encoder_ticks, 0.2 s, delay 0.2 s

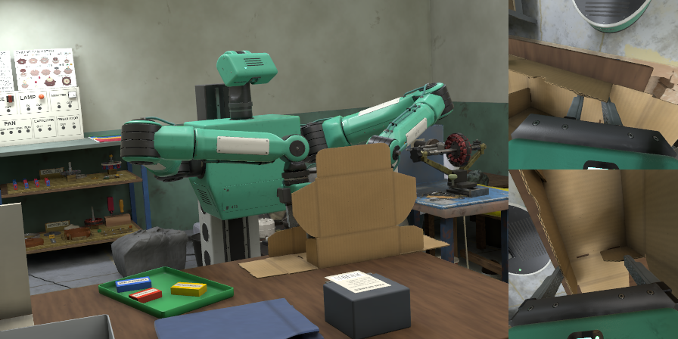R joints 106 28 -101 108 -85 81 -5, 542 -63 74, 12 0 -99, 99 -11 12, 110. L joints 115 43 -118 114 112 -59 57, 522 138 51, -2 -30 -96, 5 95 -30, 31. Torso joints 474. Base. Camera 2002 -819 472, -91 40 -14, 41 91 -6
3249,2362,898,3277,1084,2971,1995,110,3355,2539,702,3340,3326,1380,2696,31,474,0,0,2048

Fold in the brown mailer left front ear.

3236,2359,896,3262,1099,2970,1978,110,3335,2589,712,3284,3339,1359,2600,32,473,0,0,2048
